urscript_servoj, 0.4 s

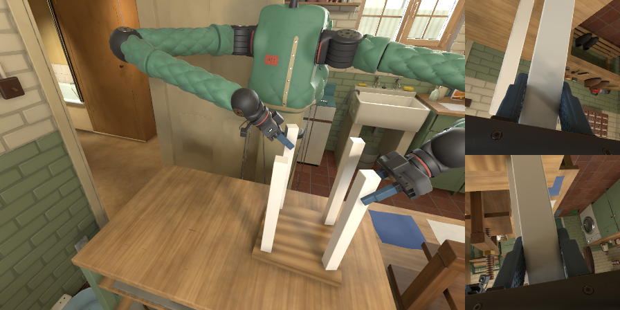R joints 92 29 -105 119 -61 35 133, 542 155 336, -33 68 -65, -90 -43 0, 36. L joints 70 78 -80 112 118 -42 -48, 721 378 336, 33 -70 -64, 90 43 -1, 36. Torso joints 931. Camera 1243 252 700, -78 -34 -53, -41 91 3
servoj([1.6029, 0.5116, -1.8379, 2.0692, -1.0676, 0.6158, 2.3183]) # right
rq_move(172) # right
servoj([1.2210, 1.3624, -1.3954, 1.9536, 2.0573, -0.7393, -0.8411]) # left
rq_move(172) # left
set_torso([0.931])

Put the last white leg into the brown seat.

servoj([1.6150, 0.5124, -1.8417, 2.0775, -1.0717, 0.6170, 2.3321]) # right
rq_move(195) # right
servoj([1.2227, 1.3678, -1.3933, 1.9641, 2.0494, -0.7343, -0.8362]) # left
rq_move(254) # left
